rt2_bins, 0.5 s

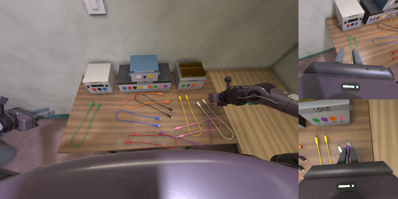R 477 -402 879, 50 0 -87, 0 -100 0, 12. L 386 451 987, 65 -31 -69, -42 -91 0, 26. Base. Camera 121 -4 1475, 53 -3 -85, -6 -100 0

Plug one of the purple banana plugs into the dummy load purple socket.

0 177 193 112 128 128 128 255 128 129 128 128 128 128 194 128 128 128
